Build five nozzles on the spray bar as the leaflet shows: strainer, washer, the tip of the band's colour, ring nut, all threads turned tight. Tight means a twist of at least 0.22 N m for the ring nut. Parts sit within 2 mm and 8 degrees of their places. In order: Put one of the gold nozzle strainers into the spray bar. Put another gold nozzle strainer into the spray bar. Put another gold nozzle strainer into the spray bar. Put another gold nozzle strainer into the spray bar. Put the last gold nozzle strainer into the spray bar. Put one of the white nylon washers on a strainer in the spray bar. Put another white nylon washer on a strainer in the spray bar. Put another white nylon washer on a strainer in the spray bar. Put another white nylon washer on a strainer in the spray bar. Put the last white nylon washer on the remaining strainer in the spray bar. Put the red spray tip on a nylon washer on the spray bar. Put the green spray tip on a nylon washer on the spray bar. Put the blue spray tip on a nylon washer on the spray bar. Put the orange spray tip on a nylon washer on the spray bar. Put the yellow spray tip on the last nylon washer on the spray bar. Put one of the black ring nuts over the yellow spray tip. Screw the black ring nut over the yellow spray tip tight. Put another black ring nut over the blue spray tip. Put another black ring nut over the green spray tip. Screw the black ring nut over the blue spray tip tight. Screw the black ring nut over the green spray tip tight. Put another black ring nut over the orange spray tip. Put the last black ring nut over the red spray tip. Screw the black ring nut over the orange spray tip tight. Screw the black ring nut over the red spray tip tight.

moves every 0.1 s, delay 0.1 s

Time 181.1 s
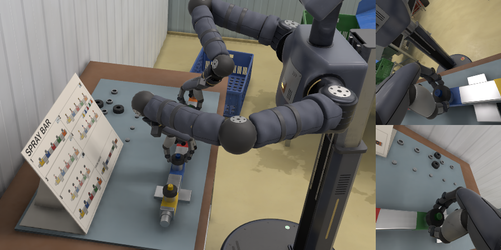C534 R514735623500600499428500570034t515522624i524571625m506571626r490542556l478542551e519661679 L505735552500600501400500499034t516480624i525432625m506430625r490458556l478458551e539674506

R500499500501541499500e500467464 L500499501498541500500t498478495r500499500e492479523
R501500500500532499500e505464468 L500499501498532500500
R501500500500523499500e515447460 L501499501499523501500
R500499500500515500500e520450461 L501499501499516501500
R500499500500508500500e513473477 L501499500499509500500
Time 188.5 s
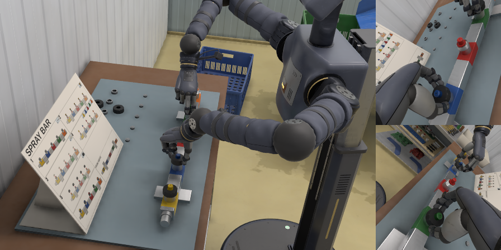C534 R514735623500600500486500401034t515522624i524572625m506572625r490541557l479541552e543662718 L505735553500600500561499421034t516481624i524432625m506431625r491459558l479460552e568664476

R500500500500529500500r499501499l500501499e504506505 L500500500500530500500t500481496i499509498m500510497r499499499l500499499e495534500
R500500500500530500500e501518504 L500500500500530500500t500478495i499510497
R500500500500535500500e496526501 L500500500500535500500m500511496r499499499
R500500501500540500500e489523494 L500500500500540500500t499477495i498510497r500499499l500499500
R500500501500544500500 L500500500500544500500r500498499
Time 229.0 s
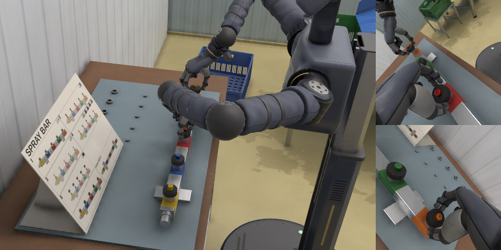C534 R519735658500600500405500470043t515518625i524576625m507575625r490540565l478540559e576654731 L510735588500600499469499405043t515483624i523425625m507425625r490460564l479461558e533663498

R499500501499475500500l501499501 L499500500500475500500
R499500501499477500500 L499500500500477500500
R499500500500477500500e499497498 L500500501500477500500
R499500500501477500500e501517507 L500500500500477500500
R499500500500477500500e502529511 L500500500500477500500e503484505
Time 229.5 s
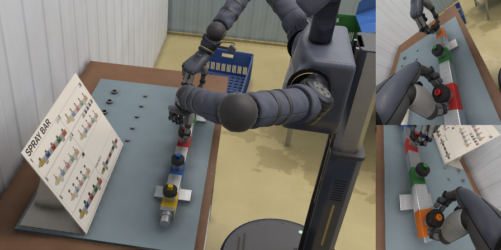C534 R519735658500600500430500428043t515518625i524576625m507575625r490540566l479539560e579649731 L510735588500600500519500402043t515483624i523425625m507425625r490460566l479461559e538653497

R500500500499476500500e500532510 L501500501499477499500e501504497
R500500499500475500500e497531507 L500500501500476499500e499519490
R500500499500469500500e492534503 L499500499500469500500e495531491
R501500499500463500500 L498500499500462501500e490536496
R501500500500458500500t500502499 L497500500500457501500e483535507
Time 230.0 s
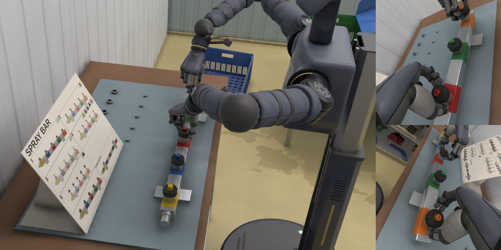C534 R519735658501600500479500402043t515517625i524576625m507575625r490540566l479539560e575669734 L510735588501600500568499427043t515483624i523425625m507424625r490460566l479461559e537661495

R500500500500452500500 L498500500500452500500
R500500499500453500500 L499500500500453500500
R500501499500460500500 L499500501500461501500
R500500499500470500500 L500500500499471500500
R501500499500481500500t499502500 L501500500499481500500
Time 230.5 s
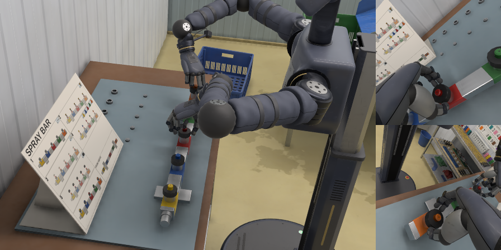C534 R519735658500600500551500414043t516518624i524576625m507575625r490540566l479539560e562673726 L509735588500600501600500492043t515483624i523425625m507425625r490460566l479461559e526667507

R501500499501490500500 L501500500500489500500
R501500500501496500500
hold
Rt499503500 L500500499
R500500499
Rt499500500i500496500m500495500 Lt500495500i500505500m500505500
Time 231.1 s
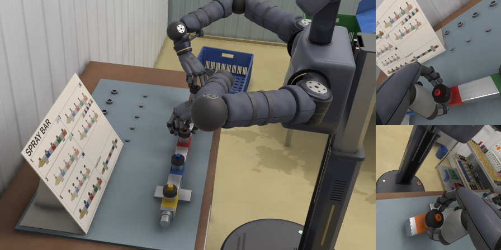C534 R519735658500600500566500425043t516518624i524576625m507575625r490540566l479539560e558673723 L509735588500600501599500512043t515483624i523425625m507425625r490460566l479461559e523667513

R500500499500502500500 L500500500500502500500
Ri500496500m500495500 Lt500499500i500505500m500505500
R500500500500502500500i500496500m500495500 L500500500500502500500i500501500m500501500
Ri500496500m500495500 Lt501491498i500503499m499504498r500500499
R500500500500501500500i500496500m499500500 L501500500500501500500t502482496i499507498m499507497r500500497l500500498
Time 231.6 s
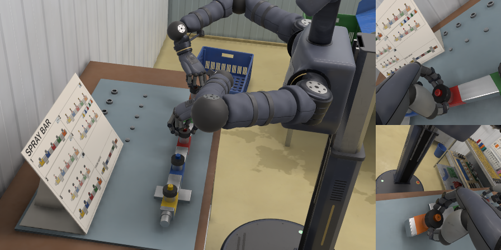C534 R519735657500600500564500423038t515516624i524570625m507569626r490540566l479539560e558674723 L509735588500600500600500509038t515482624i524429626m507428626r490460566l479461559e523667512

R500500500500506500500t500504500i499500500m500498499 L501500500500506500500t502477495i499510498m499510497l501500497e503496495
R499500501500516501500t501513498i499497499m500494497r500500498l500501498 L500500500500516500500r500500497
R499500500500528501500t501517497i499494498m500492497r500500497l500500497e520494514 L500499500500528500500t501479495i499511498m500511497r500500497l501499497
R500500500500540500500r500500497l501500497 L501500500500540500500
R500500500500546500500i499493499r500500497l501500497 L501500500500546500500r500500497l500500498e528501460
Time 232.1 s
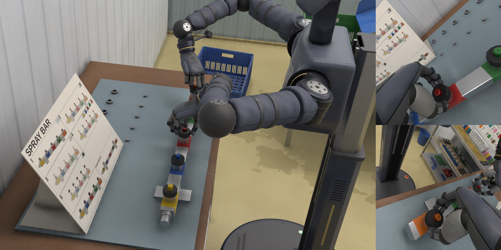C534 R519735657500600500536500407035t515519624i524569625m507568625r490540564l479539557e563672727 L510735588500600500597500477034t515479624i524430625m506429625r490460561l479461555e527666505

R500500500500545500500m499492498r500500497 L501500500500545500500l500500498e524494471
R500500501500542500500t503518496i499492498m499491497r500500497l500500498 L501500500500543500500t500479495r500499497l500500498
R500500501499537500500t504520496i499491498m500490497r500500497l500500498e520484507 L501500500500538500500e512491489
R500500501500533500500t503521496l500500498 L501500500501533500500r500499498l500499499
R500500500501532500500m500489497r500501497l500501498 L500500500500531500500
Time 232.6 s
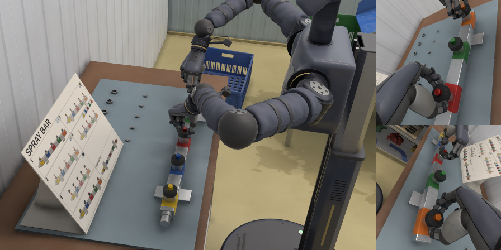C534 R518735658500600500454500411034t514519624i524569625m506568625r490540559l479539553e579665736 L510735588500600500547500412034t515479624i524430625m506429625r490459558l479460552e539663492

R501500500500531500500m499489496l500501498e507493501 L500500500500531500500e498511499
R501500500500531500500e505507503 L500500500500532500500r500499499l500499499e495525499
R501500500500531500500e501518504 L501500500500532500500e494529503
R501501500500533500500t505520496r499501499l500501499e495520501 L501500500500534500500e490526508
R501500501501538500500 L501500499500538500500
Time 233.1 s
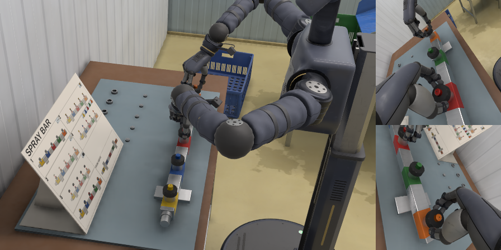C534 R518735658500600500415500447034t513520624i524569625m506568625r490541557l479541552e582667737 L510735588500600500495500400034t515479624i524430625m506430625r490458556l478459551e537671492

R500500500501543500500 L501500499500542500500
R500500500500547500500i498489497r500502499 L501500500500547500500
R501500500500550500500e455499475 L501500499500550500500e474505537
R501500500501552500500 L501500499500552500500
R501500499501552499500e450501462 L501500499499552500500e478500543
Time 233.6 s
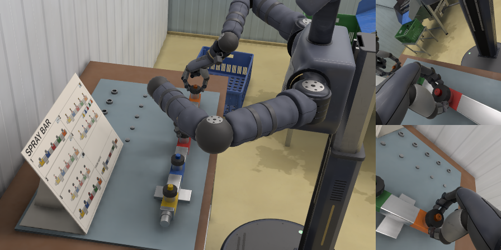C534 R519735659500600499404500529034t514520624i524569625m506568625r490543556l478541551e567670730 L510735588500600500421500438034t515479624i524430625m506430625r490458556l478459551e526678505

R501500499501552499500e455490459 L501500500499552500500e482493544
R501500499501552499500e462474456 L500500500499552500500
R502500498501552499500e470464455 L500500499499552501500
R501500499501551499500e478467459 L501500500500551501500t499478495m501509497r499499499e492484535
R501499498501544499500e485477468 L500500500499544500500e495472531
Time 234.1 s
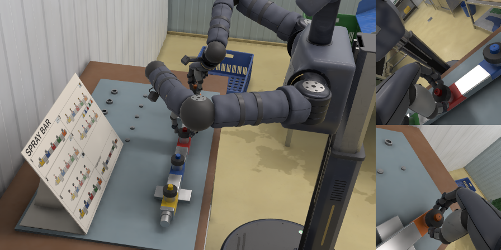C534 R519735659499600499480501598034t514520624i524569625m506568625r490543556l478541551e546657704 L510735587500600501408500540034t516479624i524430625m506430625r490458556l478459551e515674529

R501499498501535499500e491479473 L500500500499535500500e497478523
R501500498500524499500e498456462 L500499499499524501500
R500499498500515499500e502453461 L501499499499515501500
R499499499500508500500 L501500499500508501500
hold
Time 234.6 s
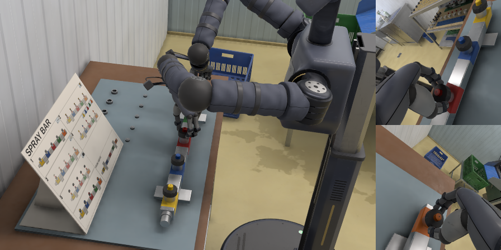C534 R519735659499600500521500598034t515520624i524570625m506568625r490543556l478541551e545641689 L510735587500600501432500573034t515480624i524431625m507430625r490457556l478459551e514668536

hold
hold
R500499499500498499500t502511498i499494499m500494498e500498497 L501500499499499500500t499488498i499505499m500505499
R500499499500497499500t500501500i500499500m500499500 L501500499499498500500t500499500i500501500m500501500
Rt500499500i500501500m500501500 L501500499500498501500t500501500i500499500m500499500
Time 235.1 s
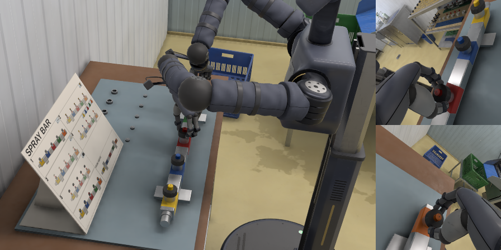C534 R519735659500600500520500598036t515519624i524570625m505569625r490543556l478541551e545640688 L510735587501600500431501572036t515481625i524430626m507429626r490457556l478459551e514668536

R500500499500496500500t500498500i500502500m500503500 L500500500500496501500t500502500i500497500m500497500
R500500499500488500500t500497500i500503500m500504500 L500500500500488500500t500503500i500496500m500496500
R500500499500477500500 L500500500500477500500
R500500500500464500500t500499500i500502500e507499514 L500500499500464501500i500498500e504502483
R500500500500454500500t500501500i500502500m500503500r500499502l500499501e510512533 L501500499500454500500t500499500i500498500r500501504l500500502
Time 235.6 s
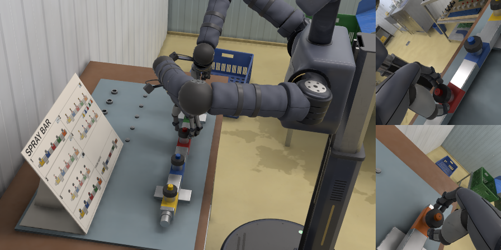C534 R519735658500600500493500600043t515516625i524574625m505573626r490543556l478541551e546639689 L510735587500600500414500552044t515484625i524426626m507425626r490457556l478459551e515669534

R500500500500450500500t500502500r500498506l501498505e514523544 L501500500500450500500l500501503
R499500501500449500500m501502500r500499505l500499504 L501500501500449500500m499499500r500502507l501502506
R499500500500449500500r500499503l500500504e529513544 L500499501500449500500t500499500i499500500e513500460
R500499499500449500500r500498503l500499504e536524551 L501499500500449500500r500499503l500500503
R500500499500449501500r500498503l501499504 L501500500500449500500r500500502l500500502
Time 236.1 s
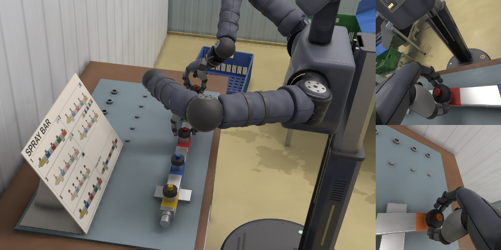C534 R519735658501600500414501551043t515517625i524575625m506576626r490541561l478540556e555646711 L510735588500600499409500459044t515483625i524424626m506424626r490459563l479461557e520670516

R500500501499449501500r500499503 L501500501501449500500r500500502e523495461
R500500501499452500500 L500500500501452501500r500501502
R500500500500455500500r500501502 L500500499500455501500l501500501
R499500499500462500500 L500499500501462500500e518488480
R498500500499471500500 L500499501501471500500
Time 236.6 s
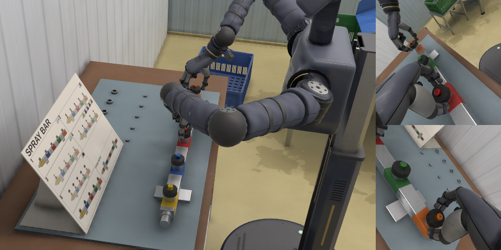C534 R519735658500600501409501458043t515517625i524575625m506576626r490540565l479539559e577652731 L510735588500600500482500402043t515483625i523424626m506424626r490460566l479461559e535665496

R499500501499476500500 L500500500500476500500e509484494
R500500501499477500500 L500501500500477500500
R499500500500477500500e499496498 L500500500500477500500e505478502
R499500500500477500500e501516507 L500500500500477500500e504481503
R500500500500477500500t500501500e502529512 L500500500500477500500e504494499
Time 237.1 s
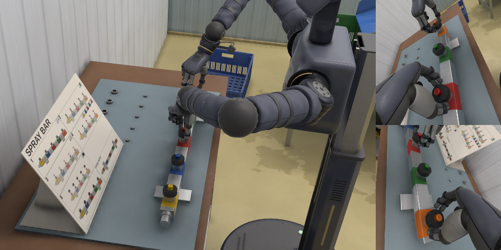C534 R518735658500600500433500426044t515517625i524575625m506576626r490540566l479539559e578648730 L510735588500600500522500403043t515483625i523424626m506424626r490460566l479461559e538657495

R500500500500476500500e501533511 L500500501500477499500e501508495
R500500500500476500500e498533508 L500499501500476499500e499517494
R500500499500470500500t500502500e493535505 L500500499499470500500e496526496
R501500499500463500500 L499501499499463500500e490532502
R501500500500458500500e477520491 L498500500500458501500e483529512
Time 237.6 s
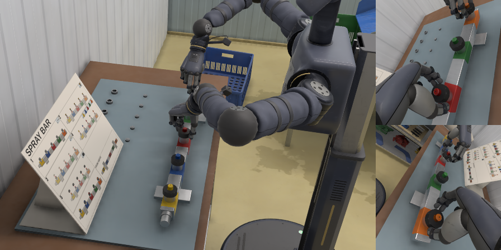C534 R519735658501600500485500401043t515518625i524575625m506576626r490540566l479539559e575668734 L510735588501600499572499431043t515483625i523424626m506424626r490460566l479461559e537666493

R500500499500453501500 L498500501501453501500
R500501499500453500500e465510480 L498500501501453500500
R500500499500460500500t500501499 L499499500500460500500
R500500499500469500500e478500484 L500500499499469500500
R500500499500479500500t499501499 L501501500499480500500
